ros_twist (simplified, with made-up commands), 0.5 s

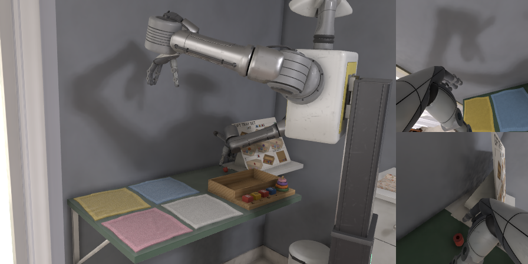R 624 -548 69, 34 -2 -94, -6 -100 0, 61, tips 10 -2 134, 16 103 137, 7 47 80, -11 43 71. L 675 -17 528, 0 0 -100, -100 0 0, 104, tips 9 10 133, 25 -112 135, 6 -113 135, -11 -113 131. Base. Camera -195 1266 669, 47 -86 -22, -87 -49 4

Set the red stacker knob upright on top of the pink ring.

right_twist: {linear: {x: -0.001, y: -0.012, z: -0.021}, angular: {x: 0.00, y: 0.00, z: 0.00}}
right_gripper: {position: 0.036}
right_thumb: {thumb_x: 0.005, thumb_y: 0.032, thumb_z: 0.000}
right_index: {index_x: 0.000, index_y: -0.027, index_z: 0.000}
right_middle: {middle_x: 0.000, middle_y: 0.000, middle_z: 0.000}
right_ring: {ring_x: 0.000, ring_y: 0.000, ring_z: 0.000}
left_twist: {linear: {x: 0.000, y: 0.000, z: 0.000}, angular: {x: 0.00, y: 0.00, z: 0.00}}
left_gripper: {position: 0.104}
left_thumb: {thumb_x: 0.000, thumb_y: 0.000, thumb_z: 0.000}
left_index: {index_x: 0.000, index_y: 0.000, index_z: 0.000}
left_middle: {middle_x: 0.000, middle_y: 0.000, middle_z: 0.000}
left_ring: {ring_x: 0.000, ring_y: 0.000, ring_z: 0.000}
cmd_vel: {linear: {x: 0.000, y: 0.000}, angular: {z: 0.000}}
